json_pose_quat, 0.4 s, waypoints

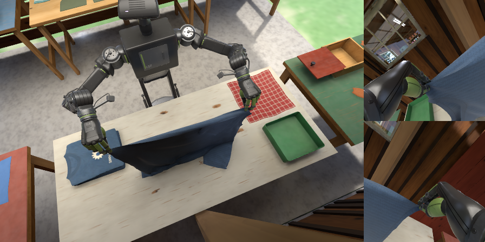R 579 -335 450, 50 0 -86, 86 -2 50, 0, tips 17 42 124, 25 50 126, 6 44 123, -10 43 56, -22 42 51. L 585 315 366, 46 0 -89, -89 0 -46, 0, tips 15 -36 125, 25 -49 125, 6 -51 125, -10 -43 56, -22 -42 51. Base. Camera 886 -105 1138, -42 12 -90, 36 93 -4
{"right": {"position": [0.579, -0.335, 0.450], "rotation": [0.182, 0.689, 0.676, 0.187], "gripper": 0.000, "thumb": [0.017, 0.042, 0.124], "index": [0.025, 0.050, 0.126], "middle": [0.006, 0.044, 0.123], "ring": [-0.010, 0.043, 0.056], "little": [-0.022, 0.042, 0.051]}, "left": {"position": [0.585, 0.315, 0.366], "rotation": [0.168, -0.686, 0.687, -0.169], "gripper": 0.000, "thumb": [0.015, -0.036, 0.125], "index": [0.025, -0.049, 0.125], "middle": [0.006, -0.051, 0.125], "ring": [-0.010, -0.043, 0.056], "little": [-0.022, -0.042, 0.051]}, "base": [0.000, 0.000, 0.000]}

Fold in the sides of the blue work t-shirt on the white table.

{"right": {"position": [0.539, -0.335, 0.409], "rotation": [0.141, 0.699, 0.687, 0.143], "thumb": [0.021, 0.079, 0.102], "index": [0.016, 0.028, 0.115], "middle": [0.004, 0.030, 0.114], "ring": [-0.010, 0.043, 0.055], "little": [-0.021, 0.042, 0.051]}, "left": {"position": [0.544, 0.316, 0.325], "rotation": [0.130, -0.694, 0.696, -0.131], "thumb": [0.020, -0.077, 0.103], "index": [0.017, -0.029, 0.115], "middle": [0.004, -0.033, 0.114], "ring": [-0.011, -0.042, 0.056]}}
